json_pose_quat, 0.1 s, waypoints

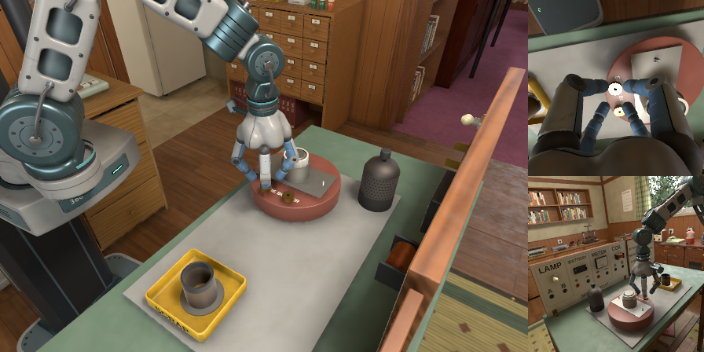R 485 233 110, 1 0 -100, 89 46 1, 40, tips 0 -30 157, 29 0 157, 0 29 157, -29 0 157. Camera 767 -296 584, -37 69 -63, 89 46 -3
{"arm": {"position": [0.485, 0.233, 0.110], "rotation": [0.002, 0.518, 0.855, 0.003], "gripper": 0.040, "thumb": [0.000, -0.030, 0.157], "index": [0.029, 0.000, 0.157], "middle": [0.000, 0.029, 0.157], "ring": [-0.029, 0.000, 0.157]}}

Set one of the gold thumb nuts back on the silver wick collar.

{"arm": {"position": [0.484, 0.232, 0.101], "rotation": [0.003, 0.515, 0.857, 0.004], "index": [0.030, 0.000, 0.157], "middle": [0.000, 0.030, 0.157], "ring": [-0.030, 0.000, 0.157]}}
